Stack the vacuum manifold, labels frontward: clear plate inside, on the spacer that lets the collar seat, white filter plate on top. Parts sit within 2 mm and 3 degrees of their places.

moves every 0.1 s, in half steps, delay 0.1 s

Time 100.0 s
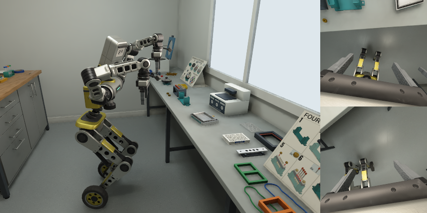C521 R475605549500600500493500400110e411563520 L494576630500600500493500400110e444545676

hold
R500498500 L500498500
R500490500e500490500 L500490500e500490500
R500478500e500478500 L500480500e500478500
R500470500e500468500 L500470500e500468500
R500462500e500462500 L500462500e500462500
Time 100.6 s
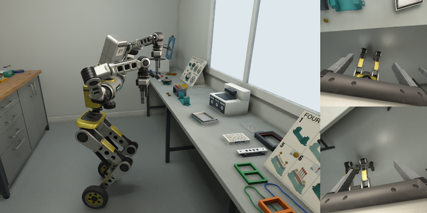C521 R475602548500600500493500400110e411561520 L494574630500600500493500400110e444542676

R500454500e501458502 L500454500e501460497
R500448500e501456502 L500450500e503462496
R500454500e501458502 L500454500e502460499
R500458500e500458500 L500456500e500458500
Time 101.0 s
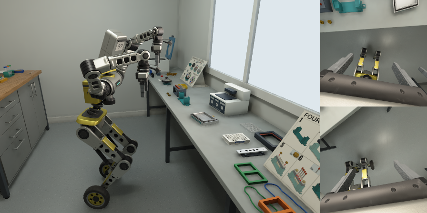C521 R475592548500600500493500400110e411552520 L494564630500600500493500400110e444534676

R500460500e500458500 L500458500e500458500
R500460500e500458500 L500458500e500460500
R500462500e500460500 L500462500e500460500
R500460500e500460500 L500462500e500460500
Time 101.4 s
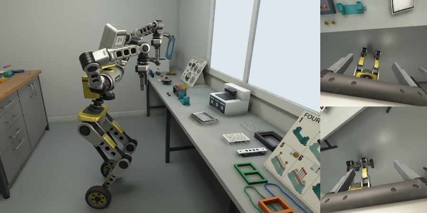C521 R475583549500600500493500400110e411543520 L494554630500600500493500400110e444525676

R500460500e500460500 L500462500e500460500
R500458500e500460500 L500458500e500460500
R500460500e500460500 L500460500e500460500
R500464500e499460498 L500464500e500460500
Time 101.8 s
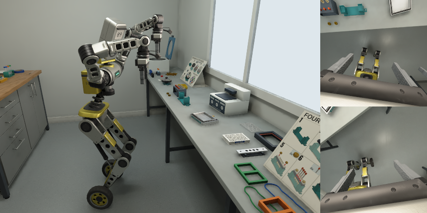C521 R475574549500600500493500400110e411534520 L494545630500600500493500400110e444516676

R500462500e500460500 L500462500e500460500
R500460500e500460500 L500458500e500460500
R500460500e500460500 L500458500e500460500
R500462500e500460500 L500462500e500460500
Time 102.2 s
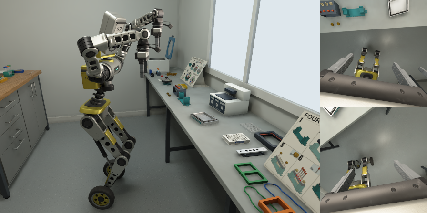C521 R476565549500600500493500400110e411525520 L494537630500600500493500400110e444507676

R500460500e500460500 L500462500e500460500
R500460500e500460500 L500460500e500460500
R500460500e500460500 L500458500e500460500
R500460500e500460500 L500460500e500460500
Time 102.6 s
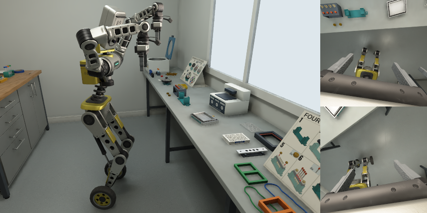C521 R476558548500600500493500400110e411516520 L494529630500600500493500400110e444499676

R500462500e499462498 L500464500e500460500
R500470500e501464497 L500470500e499458503
R500480500e500470496 L500478500e498462505
R500488500 L500488500e499478503
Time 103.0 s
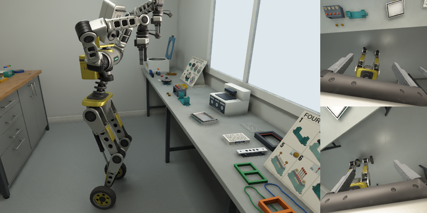C521 R475549549500600500493500400110e411508520 L494520630500600500493500400110e444490676

hold
hold
hold
B500500496
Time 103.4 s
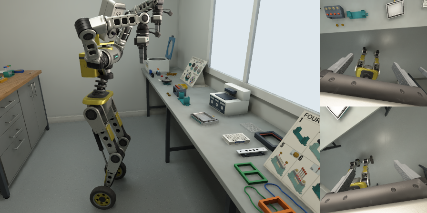C521 R475548548500600500493500400110e411506520 L494519630500600500493500400110e443487676

B500500489
B500500481
B500500473
R499500498 L499500498 B500500465
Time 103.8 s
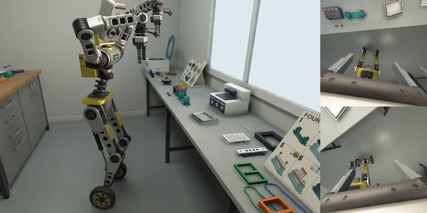C521 R473547546500600500490500401110e407506519 L493519627500600500490500401110e445487675

B500500458
B500500451
L499498498 B500500445
R497500500 B500500440
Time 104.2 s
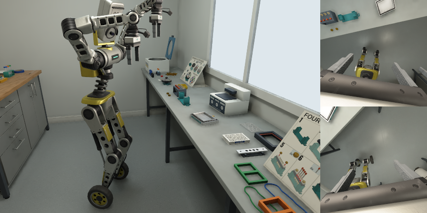C521 R463547538500600500479500402110e393506518 L492519616500600500479500402110e449487668

B500500434
B500500430
B500500426
L500500500 B500500423
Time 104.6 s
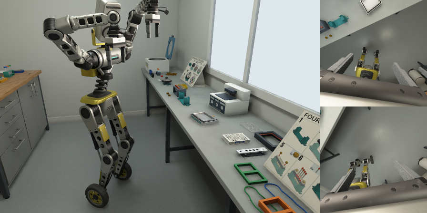C521 R440547525500600500458500409110e369506520 L486518595500600500459500409110e455487656

B500500420
B500500418
L498500499 B500500418
B500500418
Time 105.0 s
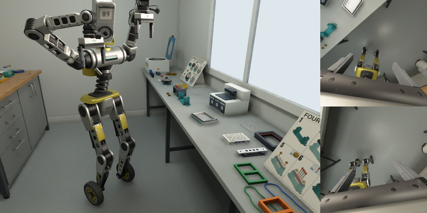C521 R413547517500600500438500422110e343506529 L474519573500600500438500422110e459487640

L500500500 B500500419
B500500420
B500500422
B500500425
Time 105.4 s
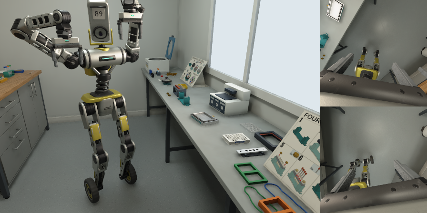C521 R383547515500600500420500440110e319506545 L456519555500600500420500439110e458487623

B500500429
B500500434
B500500439
B500500444
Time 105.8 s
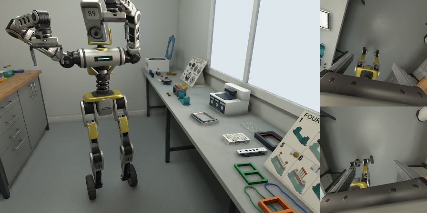C521 R358547520500600500409500458110e301506563 L437519543500600500409500458110e454487609

B500500450
B500500457
R502498500 L502500500 B500500464
B500500472
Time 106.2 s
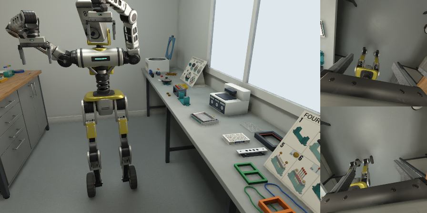C521 R340547527500600500404500473110e291506578 L423519537500600500404500473110e450487600

R502500500 B500500480
L502500500 B500500487
R502500498 L502500502
hold
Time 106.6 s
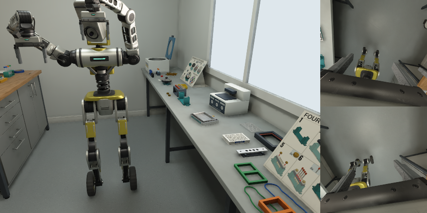C521 R334547531500600500402500480110e288506585 L416519535500600500402500479110e448487596

hold
hold
hold
hold
B504500502
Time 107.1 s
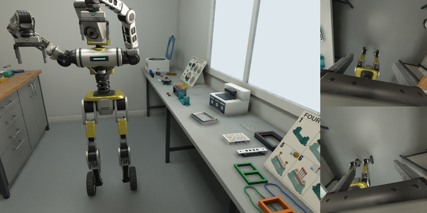C521 R334547530500600500402500480110e288506585 L417519536500600500402500479110e448487597

B510500506
B517500510
B524500514
B531501518
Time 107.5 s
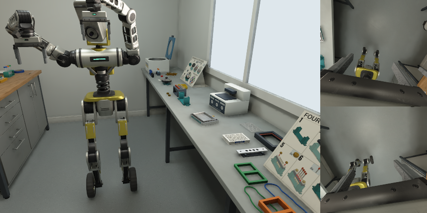C521 R337547524500600500403500478110e290506580 L420518531500600499403500477110e449487594

B537501522
B543501525
B549501528
R502500498 B554501531
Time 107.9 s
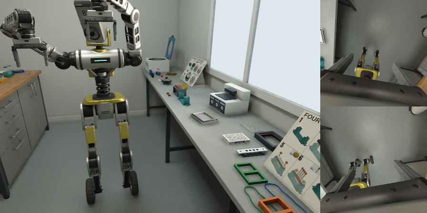C521 R347547507500600500404500472110e297506558 L429518519500600499404500472110e455487582

B558502534
B562502537
B565503539
L502500500 B567503540
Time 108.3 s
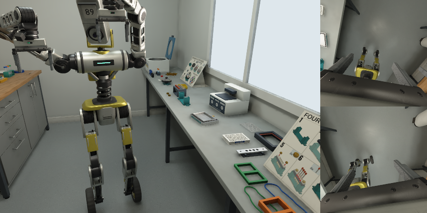C521 R370547475500600500408500461110e312505524 L450519496500600500408500461110e467487564

B569503540
B571502541
B572502542
B572503542
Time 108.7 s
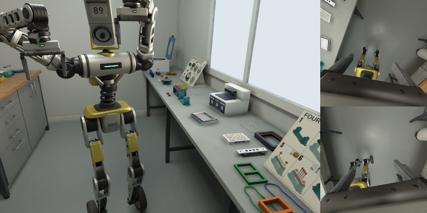C521 R398547443500600500414500449110e334505485 L475518475500600500414500449110e483487545

B570503542
B569503541
L500500502 B567502539
B564502537
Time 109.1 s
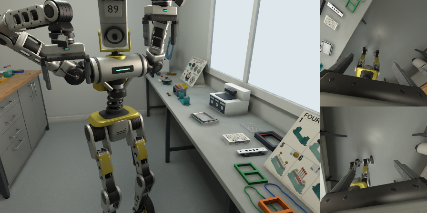C521 R430547416500600500421500439110e362505449 L503518457500600500421500439110e502487527

B560502535
R499500502 B555502533
B551502530
B546501527
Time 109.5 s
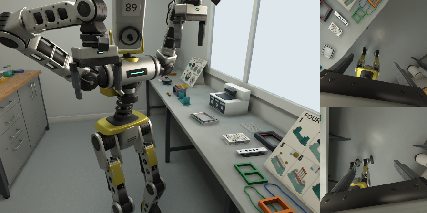C521 R460547396500600500428500431110e389505421 L528519444500600500428500431110e520487514

B540501524
B534500520
B528500516
B521500512
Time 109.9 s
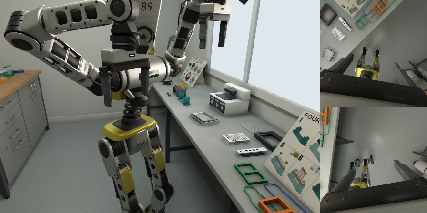C521 R480547385500600500433500426110e410505404 L544519438500600500433500426110e533487506

R497500501 L498500499 B514500508
B507500504
hold
hold
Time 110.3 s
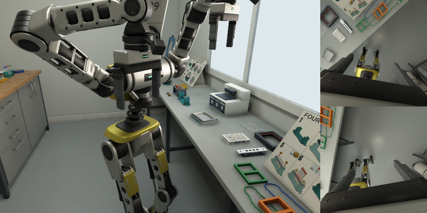C521 R487547381500600500434500425110e417506398 L550519435500600500434500425110e538487503

hold
hold
L503502499500500500460
L504510502500498500460
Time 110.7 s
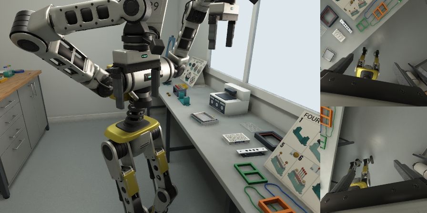C521 R486547382500600500434500425110e417506398 L549519436500600500434500425110e537487503

L508524502500494500460e517500510
L518546504500490500465e533504518
L529568505500486500500e550510521
L535586506500482500500e563520521
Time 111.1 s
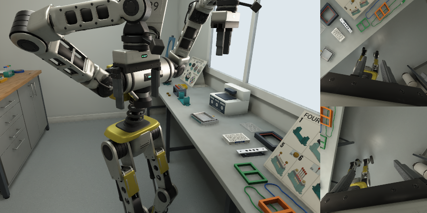C521 R486547382500600500434500425110e417506398 L552526436500600500439500421040e541487505

L537594507500478500500e573530519
L539598507500478500500e572536517
L539598507500478500500e557532512
L539598507500478500500
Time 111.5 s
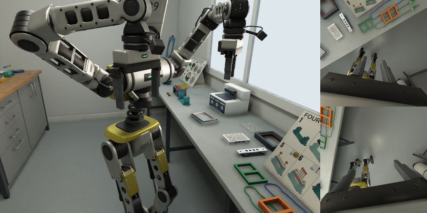C521 R486547382500600500434500425110e417506398 L560547437500600500452500412040e556493509

L539598507500478500500e545534504
L540598508500478500500e547540503
L540598508500478500500e548548501
L539598507500478500500e551556500
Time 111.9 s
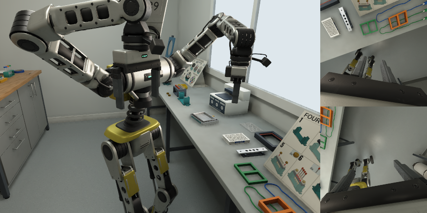C521 R486547382500600500434500425110e417505398 L569569439500600500467500405040e566501510

L539598507500478500500e547558500
L539598507500478500500e541558497
L539598507500478500500e537560498
L539598507500478500500e535564497
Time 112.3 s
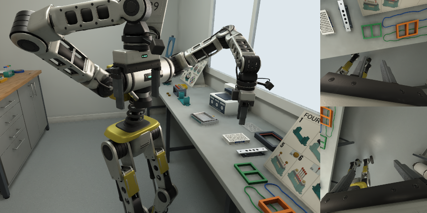C521 R486547382500600500434500425110e417506398 L578590440500600500484500401040e576513510

L540600508498478499500e532566498
L540598508498478499500e529570499
L539598507501478498500e524572496
L539598507501478498500e516564490
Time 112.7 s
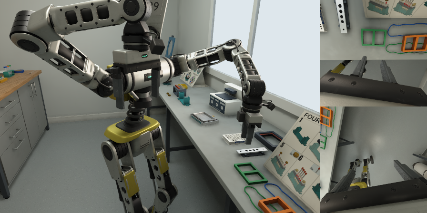C521 R486547382500600500434500425110e417506398 L585610442500600500498500400040e583528509

L537594507500480500500e512562494
L531586506500484500500e510566498
L522574504500488500500
L514552502498492499500
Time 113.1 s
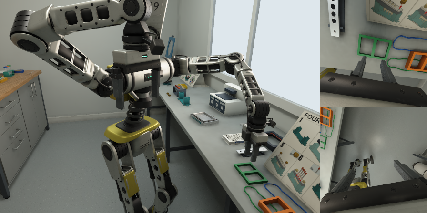C521 R486547382500600500434500425110e417506398 L594632443499600501515501401040e586543507

L506530501
L503512499
hold
L498500499
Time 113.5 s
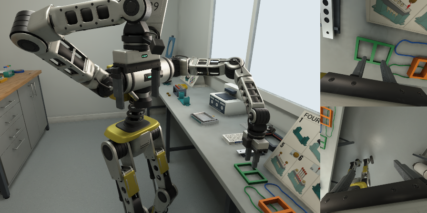C521 R486547382500600500434500425110e417506398 L595638443500600500517500401040e587548506

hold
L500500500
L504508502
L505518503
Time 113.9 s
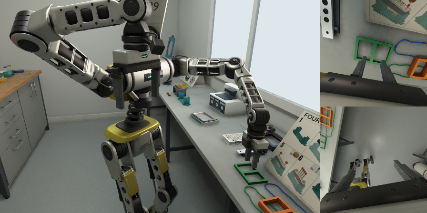C521 R486547382500600500434500425110e417506398 L595638443500600500517500401040e587548506

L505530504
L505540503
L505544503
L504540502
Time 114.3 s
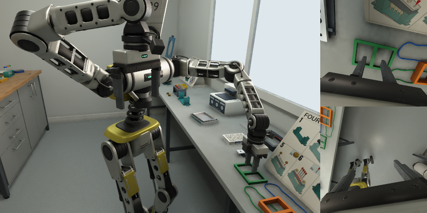C521 R486547382500600500434500425110e417506398 L596646444500600500517500401040e586552505

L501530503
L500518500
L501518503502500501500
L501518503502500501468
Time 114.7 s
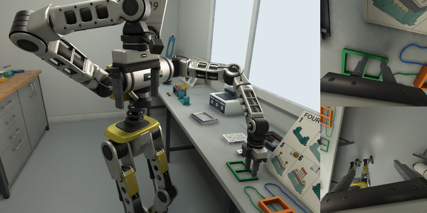C521 R486547382500600500434500425110e417506398 L597649444500600500517500401040e586556504

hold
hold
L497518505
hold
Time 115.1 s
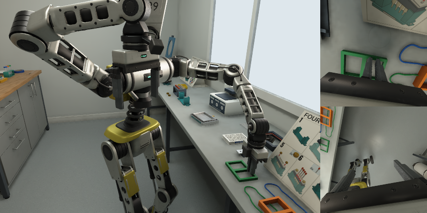C521 R486547382500600500434500425110e417506398 L597649444500600500517500401010e586556504

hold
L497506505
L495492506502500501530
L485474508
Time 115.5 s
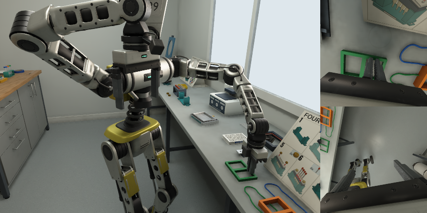C521 R486547382500600500434500425110e417506398 L597649444500600500517500401006e586556504

L472458511500498500500
L461466517
L456480519501498503500e508486521
L463490513501498503500e506498516
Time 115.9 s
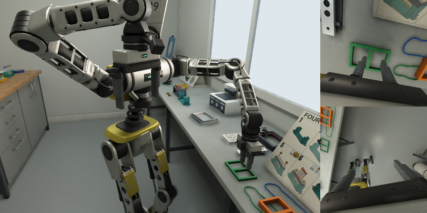C521 R486547382500600500434500425110e417506398 L590642447500600500518500402040e587550508

L477496507
L489498504
hold
hold
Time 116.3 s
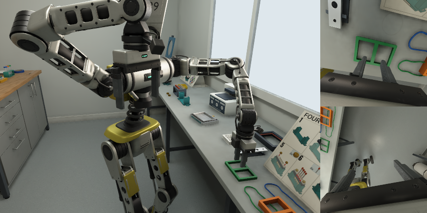C521 R486547382500600500434500425110e417506398 L585641449499600501519501402040e588549510

hold
L504510500
L509520500500498500500
L510534503
L510542503
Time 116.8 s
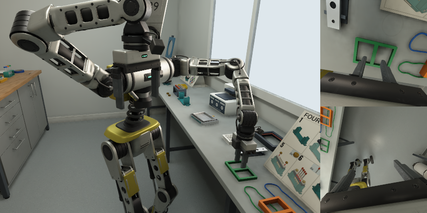C521 R486547382500600500434500425110e417506398 L586643449499600501519501402040e588550510

L508538502498500499500
L503526499
L500512500
L500504500
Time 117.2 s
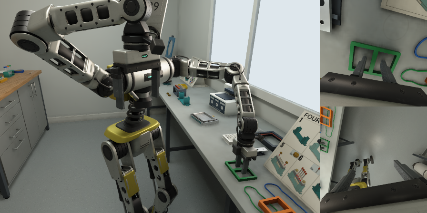C521 R486547382500600500434500425110e417506398 L588651449500600500520500402040e588555509

hold
L500500500501500498468
hold
L500500500500500500500
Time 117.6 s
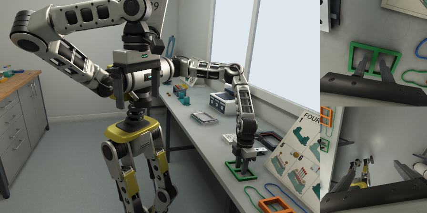C521 R486547382500600500434500425110e417506398 L588652449500600500520500402020e587556509

L500500500
hold
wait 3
L500488500
L500474500
